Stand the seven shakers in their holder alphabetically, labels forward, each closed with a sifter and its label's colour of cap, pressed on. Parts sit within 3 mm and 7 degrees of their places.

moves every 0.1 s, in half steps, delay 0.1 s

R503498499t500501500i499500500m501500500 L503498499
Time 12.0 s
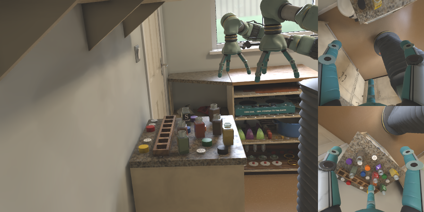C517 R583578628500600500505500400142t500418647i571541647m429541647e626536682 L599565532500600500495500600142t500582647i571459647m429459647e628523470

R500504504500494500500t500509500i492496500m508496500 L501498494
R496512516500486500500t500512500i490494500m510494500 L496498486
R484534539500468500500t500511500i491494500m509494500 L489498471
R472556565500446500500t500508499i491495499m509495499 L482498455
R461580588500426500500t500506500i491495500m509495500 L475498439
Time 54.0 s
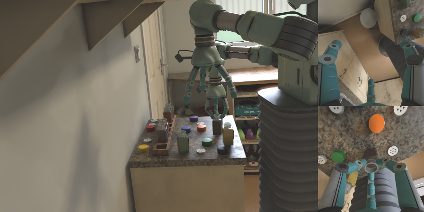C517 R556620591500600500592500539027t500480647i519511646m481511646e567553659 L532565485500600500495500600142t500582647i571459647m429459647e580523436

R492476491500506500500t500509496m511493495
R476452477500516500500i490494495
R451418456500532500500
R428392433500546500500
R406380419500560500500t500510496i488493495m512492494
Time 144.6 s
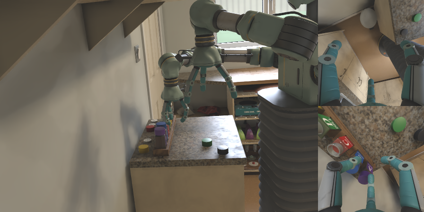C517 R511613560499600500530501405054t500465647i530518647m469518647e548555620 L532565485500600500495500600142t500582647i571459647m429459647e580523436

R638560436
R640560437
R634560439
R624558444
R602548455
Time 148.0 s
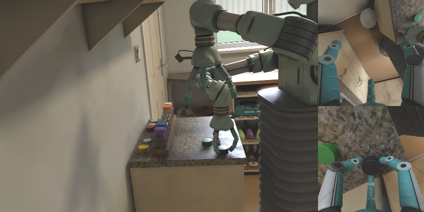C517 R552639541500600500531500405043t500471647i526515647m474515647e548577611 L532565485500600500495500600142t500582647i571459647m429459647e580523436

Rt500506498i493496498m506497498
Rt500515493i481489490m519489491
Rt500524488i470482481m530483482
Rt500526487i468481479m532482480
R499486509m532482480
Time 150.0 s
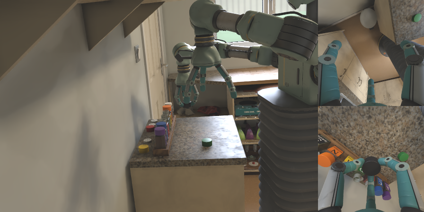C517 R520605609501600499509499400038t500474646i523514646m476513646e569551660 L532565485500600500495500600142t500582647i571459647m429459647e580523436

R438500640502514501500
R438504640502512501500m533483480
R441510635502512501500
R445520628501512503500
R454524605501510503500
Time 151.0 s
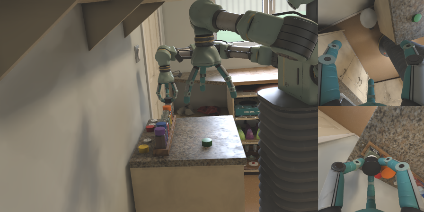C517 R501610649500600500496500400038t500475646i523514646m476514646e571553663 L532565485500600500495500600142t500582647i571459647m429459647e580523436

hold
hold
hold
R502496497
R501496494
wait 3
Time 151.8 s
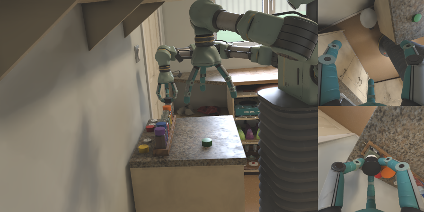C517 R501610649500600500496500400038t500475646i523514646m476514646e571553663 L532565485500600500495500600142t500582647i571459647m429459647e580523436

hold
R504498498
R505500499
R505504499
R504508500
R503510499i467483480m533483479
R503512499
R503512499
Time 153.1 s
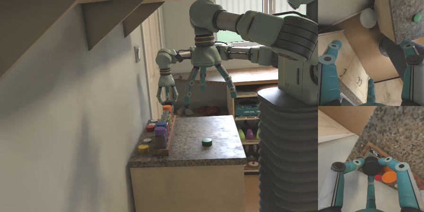C517 R501615649500600500496500400038t500475646i523514646m476514646e571556663 L532565485500600500495500600142t500582647i571459647m429459647e580523436

R503512499
R503510499
R504514498
R503518499
R503522499500500500500
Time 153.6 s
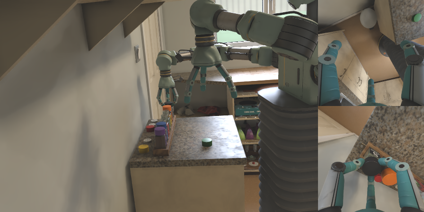C517 R501617649499600500496500400037t500475646i523514646m476514646e571557663 L532565485500600500495500600142t500582647i571459647m429459647e580523436

R503526499
R503530499i468481480m531482481
R500500500500500500500
R502498501
R502500501
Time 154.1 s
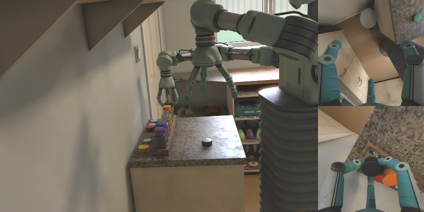C517 R501617648499600500496500400037t500474646i523513646m476513646e571557663 L532565485500600500495500600142t500582647i571459647m429459647e580523437

hold
hold
hold
hold
R503498499
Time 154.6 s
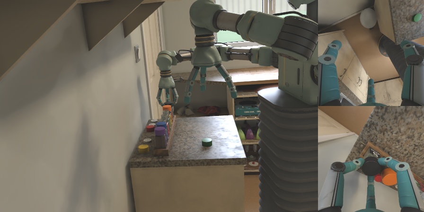C517 R501617649499600500496500400037t500474646i523513646m476513646e571557664 L532565485500600500495500600142t500582647i571459647m429459647e580523436

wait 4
R503496499
hold
hold
hold
Rt500517493i478487489m522488489
R503500499t500504498i494497498m506497498
R503500499501500498500t500499500i501500500m499500500
Rt500498500i502501500m498501500
Rt500497500i502501500m498501500
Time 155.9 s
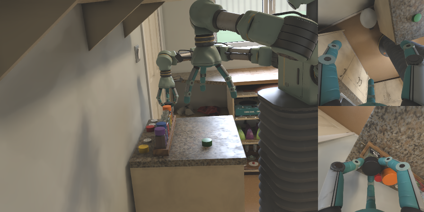C517 R501617649500600500496500400042t500472646i525515646m474514646e571557663 L532565485500600500495500600142t500582647i571459647m429459647e580523436

Rt500495500i504502500m496502500
Rt500494500i505503500m496503500
R504498498i503502500m497502500
Ri502501500
hold
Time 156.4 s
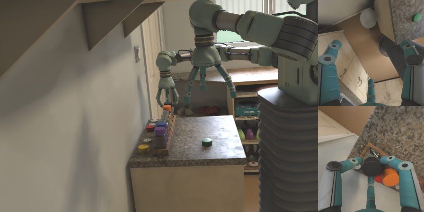C517 R501618649500600500496500400053t500466646i530517646m470517646e571557663 L532565485500600500495500600142t500582647i571459647m429459647e580523436

hold
R503496499
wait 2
R504490498
R504470498
R507452500
R516440504500504500500
R535446515500510500500
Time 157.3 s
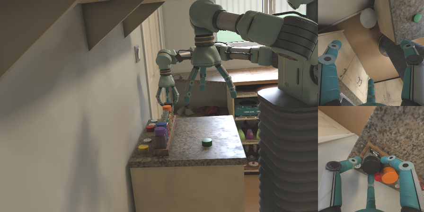C517 R502612649500600500496500400054t500465646i530517646m470517646e572554664 L532565485500600500495500600142t500582647i571459647m429459647e580523436

R564462530500522500500
R594480545500530500500
R620494557500540500500
R633498562500544500500
R633498562500544500500
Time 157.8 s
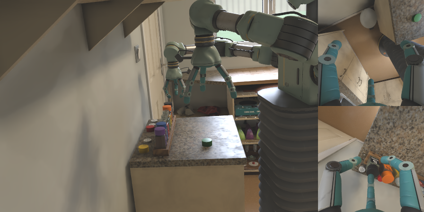C517 R517607657499600500477500403054t500466646i530517646m470517646e589553678 L532565485500600500495500600142t500582647i571459647m429459647e580523436

R619498554498538499500
R590496540498528499500
R560498525498518499500
R531498511501510498500
hold
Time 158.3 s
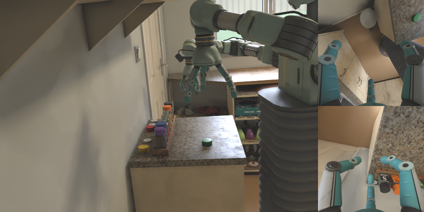C517 R538607667499600499455499411054t500465646i530517646m470517646e606556687 L532565485500600500495500600142t500582647i571459647m429459647e580523436

hold
R501496498
hold
B500500502
B499498511
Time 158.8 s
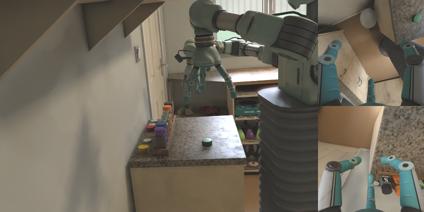C517 R538608668500600500454500411054t500465646i530517646m470517646e606556686 L532565485500600500495500600142t500582647i571459647m429459647e580523436

B498496526
B497494544
B496492558
B495490569
B495489575
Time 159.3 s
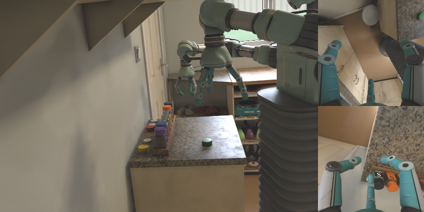C517 R525608655500600500466500406054t500465646i530517646m470517646e587556681 L542565473500600500482500598142t500582647i571459647m429459647e599523430

B495489577
B495489574
B495490567
B496492556
B497494541
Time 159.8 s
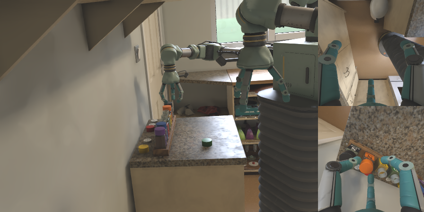C517 R504608627500600500490500400054t500465646i530517646m470517646e558556668 L565565455500600500459500591142t500582647i571459647m429459647e630523427

B498497523
hold
hold
hold
R496496511t500501500i497499500m503499500 B500500500
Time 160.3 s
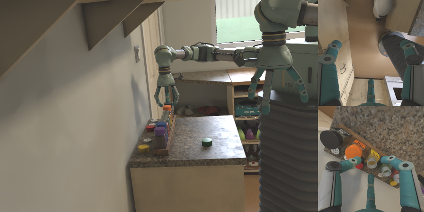C517 R500608619500600500496500400054t500465646i530517646m470517646e554556665 L571565451500600500454500589142t500582647i571459647m429459647e635523427

R489496528t500510498i486492496m513493496
R472496558500502500500t500502500i496498499m503498499
R460498583t500512497i485491495m514492495
R445498609t500497501i505503502m496503502
R437498623500502500500
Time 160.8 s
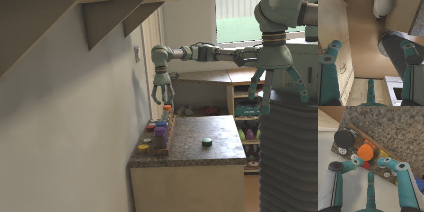C517 R493608631500600500495500400030t500475644i519511644m481511643e555556666 L571565451500600500454500589142t500582647i571459647m429459647e636523427

R435500626501502505500t500494502
R438506617503502511500
R450518591503502515500
R464528562504502516500
R480538535504502514500
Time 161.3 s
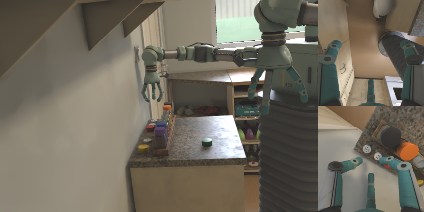C517 R480612655493600500494500400046t500469646i527516646m473516646e554557665 L571565451500600500454500589142t500582647i571459647m429459647e636523427

R490542517
R499544506501500505500
R502544501
R503546499500500500500
R504546500499500497500
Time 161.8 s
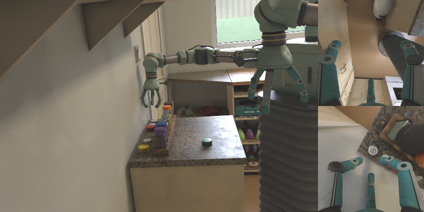C517 R479621656490600501494501400046t500469646i527516646m473516646e555560666 L571565451500600500454500589142t500582647i571459647m429459647e636523427

R505546499500500493500
R505544499500500493500
R505542496498500492500
R505540499500500493500
R505534499499500495500
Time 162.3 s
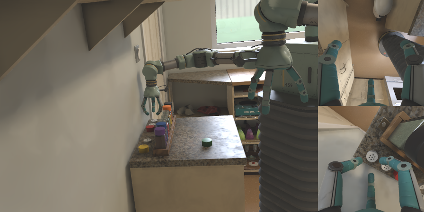C517 R479631656496600500493500400046t500469646i527516646m473516646e552563663 L571565451500600500454500589142t500582647i571459647m429459647e636523427

R504528500500500496500
R504516498499500497500
hold
hold
R504496500
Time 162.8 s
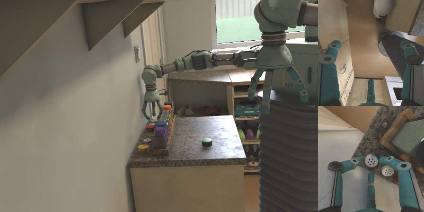C517 R479635656498600500494500400046t500469646i527516646m473516646e550565661 L571565451500600500454500589142t500582647i571459647m429459647e636523427

hold
hold
R503504499499500497500t500505499i494496498m505496498
R504514498t500501500i499499500m501499500
R504524498t500506499i492495498m508495498
R504530498t500499501i502501501m498501501
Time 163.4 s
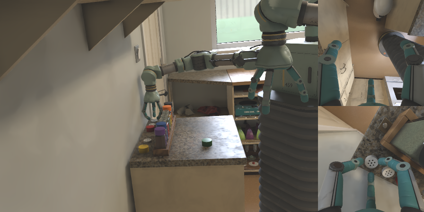C517 R480638656500600500493500400037t500473646i522513645m478513645e550566660 L571565451500600500454500589142t500582647i571459647m429459647e636523427

R503522499
R503510499500500500500
Rm498501501
hold
Rt500498500
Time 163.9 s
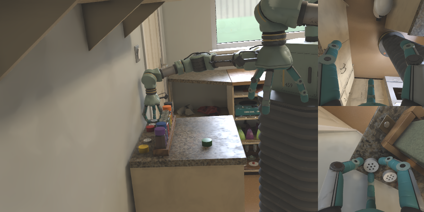C517 R479640656500600500494500400043t500471647i525514646m474515646e549567659 L571565451500600500454500589142t500582647i571459647m429459647e636523427

Rt500504500i497498500m503498500
Rt500505500i496498500m504498500
hold
Rt500505500i496498500m504498500
Rt500501499i499499499m502499499
Rt500503498i496498498m504497498
hold
R504490500t500503499
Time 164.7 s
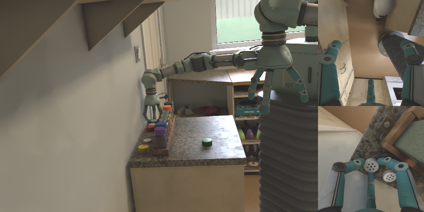C517 R479641656500600500494500400035t500475646i522513646m478513646e549567660 L571565451500600500454500589142t500582647i571459647m429459647e636523427

R506482501m503498499
R506468501
R504454500501500503500m503499499
R501436498502500508500
R500422500502500513500
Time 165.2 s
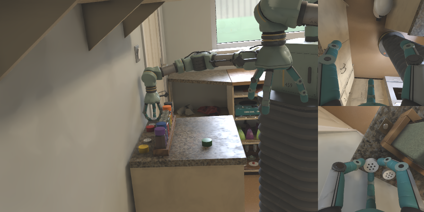C517 R480636656499600500494500400035t500475646i522513646m478513646e551564662 L571565451500600500454500589142t500582647i571459647m429459647e636523427

R500412500502500513500
R500410500500500512500
R502408497500496507500
R506410490502490501500e498468496 Le495502501
R517424470502472492500
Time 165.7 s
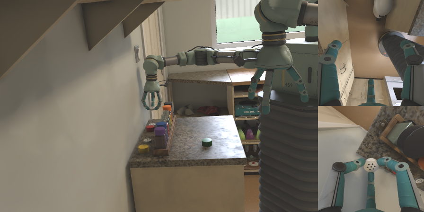C517 R479616656491600501495500400035t500475646i522513646m478513646e555559666 L571565451500600500454500589142t500582647i571459647m429459647e636523427

R526442446502450485500
R539466416502420485500
R547482393501396487500
R556494378501378494500
R558498374500374496500
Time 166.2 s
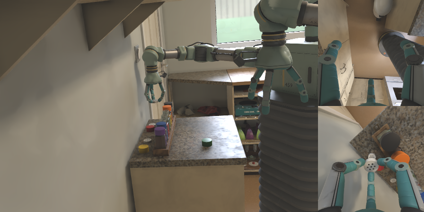C517 R486609642499600500542501409035t500475646i522513646m478513646e553555664 L571565451500600500454500589142t500582647i571459647m429459647e636523427

R555500379498378499500
R549502390498390499500
R537506415498414499500
R527506441500442500500i497497499m503498499
R515504469500470500500
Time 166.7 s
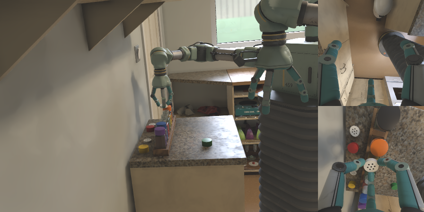C517 R496610619500600500595500468035t500475646i522513646m478513646e552555662 L571565451500600500454500589142t500582647i571459647m429459647e635523427

hold
R505496496498496499500
R503496499
hold
hold
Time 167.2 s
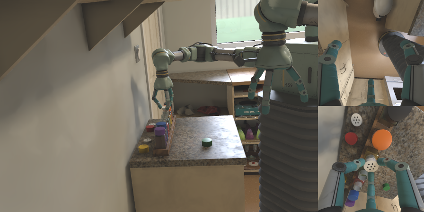C517 R497611617500600500597500477035t500475646i522512646m478513646e551555662 L571565451500600500454500589142t500582647i571459647m429459647e635523427

hold
R503498499
R501502498
R500506500
R503508499
R503510499
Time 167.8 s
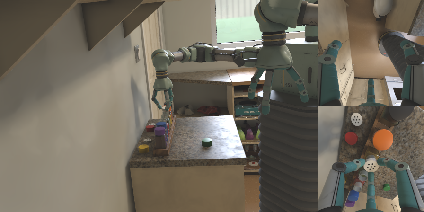C517 R497612617501600500597499477035t500475646i522512646m478513646e551556662 L571565451500600500454500589142t500582647i571459647m429459647e636523427

R504512500
R503512499
R503512499
R503510499
R503508499
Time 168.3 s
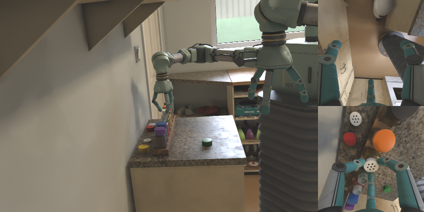C517 R497615617501600500597499477035t500475646i522512646m478513646e551557662 L571565451500600500454500589142t500582647i571459647m429459647e636523427

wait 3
R503498499t500502499i497499499m502498499
R503496499t500501500i499500500m501500500
Rt500499500i501500500m499501500
R503492499t500498500i502501500m498501500
R502474497501496503500t500496500i503502500m497502500
R502454492501486503500t500496500i503502500m497502500e495480493
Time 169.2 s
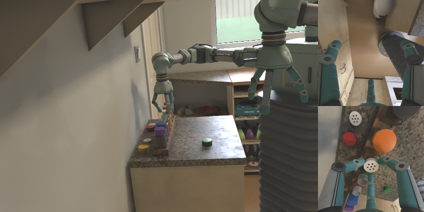C517 R497615617500600500597500477039t500473646i524513646m476514646e551557662 L571565451500600500454500589142t500582647i571459647m429459647e635523427

R500446477499462502500t500496500e487472483
R494452462500434500500i502501500m498501500
R486470444501402498500i501501500
R479484435503380499500
R473494431500366500500
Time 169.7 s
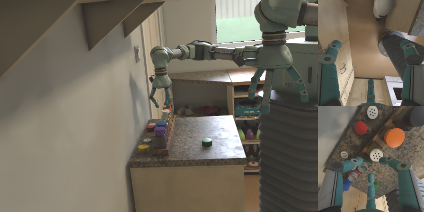C517 R495607609500600500596500527046t500469646i527515646m473516646e547551656 L571565451500600500454500589142t500582647i571459647m429459647e636523427

R467496433500360500500
R461498439500358500500
R457496443499358502500
R451498449499358502500
R447502451499358502500
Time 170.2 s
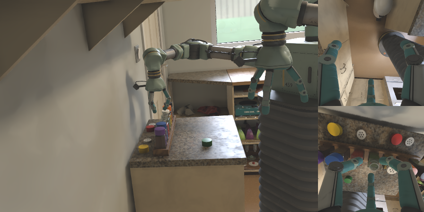C517 R486607596500600500527500596046t500469646i527515646m473516646e539547643 L571565451500600500454500589142t500582647i571459647m429459647e636523427

R441520457500360500500
R443540463500368500500
R450560474500392500500
R464566482499422502500
R478566490499452502500
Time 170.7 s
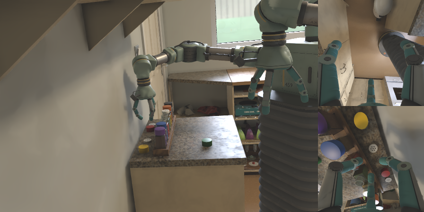C517 R474616588501600500443500582046t500469646i527515646m473516646e532550629 L571565451500600500454500589142t500582647i571459647m429459647e636523427

R489560496499472502500
R497554498499484502500
R500550500
R501546498
R503544499
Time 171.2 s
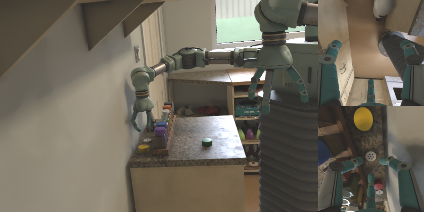C517 R472628587500600500432500573046t500469646i527515646m473516646e531556626 L571565451500600500454500589142t500582647i571459647m429459647e636523427

R503538499
R504532500
hold
R504508500
R503498499
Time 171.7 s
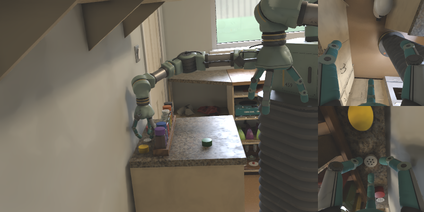C517 R472635587500600500432500573046t500469646i527515646m473516646e530560626 L571565451500600500454500589142t500582647i571459647m429459647e636523427

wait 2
R503504499
R504514500t500503499i496498499m503498499
R504526500t500501500i499500500m501499500
R504530500t500502499i496498499m503498499
R503522499t500498501i501500501m498501501
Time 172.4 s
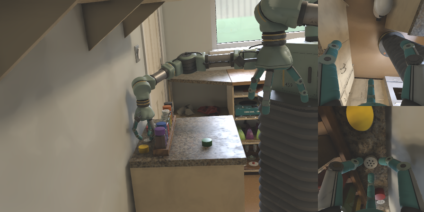C517 R472638587500600500432500573043t500471646i525515646m475515646e530562625 L571565451500600500454500589142t500582647i571459647m429459647e636523427

Rt500502500i497498500m503499500
Rt500499501i502501501m499501501
hold
hold
Rt500504500i497498500m503498500
Rt500505500i496498500
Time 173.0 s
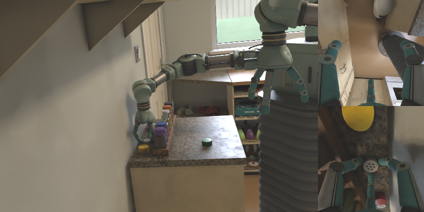C517 R472640587500600500432500573040t500472647i524514647m476514646e530563625 L571565451500600500454500589142t500582647i571459647m429459647e636523427

Rt500505500m504497500
Rt500505500i496498500m504498500
Rt500501499i498499499m501499499
Rt500503498i495497498m504498498
hold
R504484500t500503499i496498499
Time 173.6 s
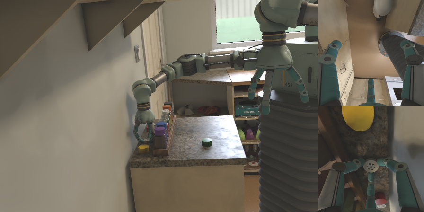C517 R472640587500600500432500573035t500475646i522513646m478513646e530563625 L571565451500600500454500589142t500582647i571459647m429459647e636523427

R504470500
R503450499
R503438499
R503428499
R504426500
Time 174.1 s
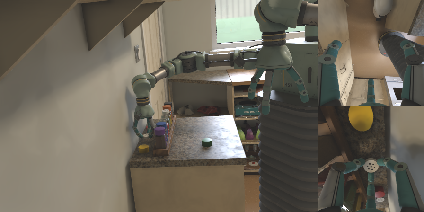C517 R472631587500600500432500573035t500475646i522513647m478513646e531558626 L571565451500600500454500589142t500582647i571459647m429459647e636523427

R506424501
R512420500503502499500
R532408497503510499500
R555402492500520500500
R585424489500530500500
